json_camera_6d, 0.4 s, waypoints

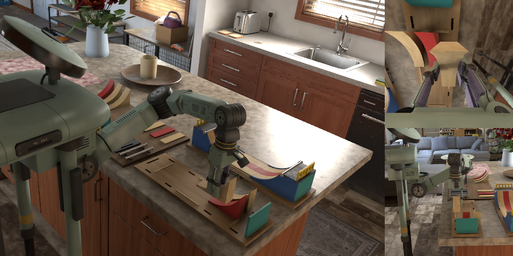R 80 183 1217, -11 88 46, -67 27 -69, 36. Base. Camera 837, 10 -88 -46
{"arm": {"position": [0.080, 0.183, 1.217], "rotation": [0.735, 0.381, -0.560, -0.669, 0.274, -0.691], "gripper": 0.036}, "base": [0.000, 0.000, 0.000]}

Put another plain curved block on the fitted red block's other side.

{"arm": {"position": [0.082, 0.237, 1.231], "rotation": [0.716, 0.383, -0.583, -0.691, 0.271, -0.671], "gripper": 0.000}, "base": [0.000, 0.000, 0.000]}
